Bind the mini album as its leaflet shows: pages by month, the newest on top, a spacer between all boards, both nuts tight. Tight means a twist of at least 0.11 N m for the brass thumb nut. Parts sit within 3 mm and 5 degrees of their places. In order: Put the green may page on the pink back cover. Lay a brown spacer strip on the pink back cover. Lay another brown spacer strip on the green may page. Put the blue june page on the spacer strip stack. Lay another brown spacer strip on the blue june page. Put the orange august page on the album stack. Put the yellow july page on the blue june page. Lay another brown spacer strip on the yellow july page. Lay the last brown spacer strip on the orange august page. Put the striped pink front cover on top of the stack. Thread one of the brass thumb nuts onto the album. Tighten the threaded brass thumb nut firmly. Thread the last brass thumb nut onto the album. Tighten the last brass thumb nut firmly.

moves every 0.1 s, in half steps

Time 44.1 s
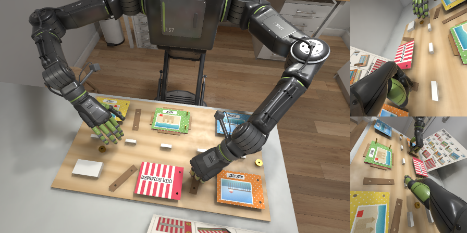C557 R438642330500600501579500438000t555585588i517600625m503595625r485605619l463604599e383593408 L520651293500600500593500536000t521456580i518452624m506456575r490460566l478462560e594582352

Rt467457498i499433505m503427454r507416460l515424477
Rt471465492m502470460r503457452l512450460
Rt483480493i500489497l507485465
Rt492492497i500497499m500498493r501499492
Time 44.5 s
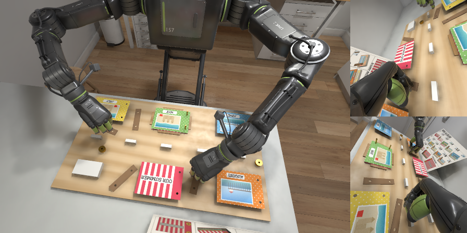C557 R438642330500600501579500438000t524545584i517549625m506543579r490540571l477539563e382593408 L520651293500600500593500536000t521456580i518452624m506456575r490460566l478462560e594582352

Rr500500494l501500495
Rt499500498
Rt499500498 L500500502
Rt499500498
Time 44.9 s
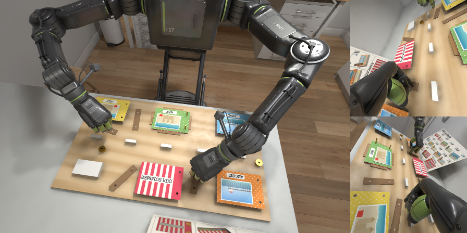C557 R438642330500600501579500438000t522544582i518547624m506543574r490540566l478539560e382593408 L519651293500600500593500536000t521456580i518453624m506456575r490460566l478462560e594582352

Rt499500498 L502502502
Li499499500
hold
L502500502
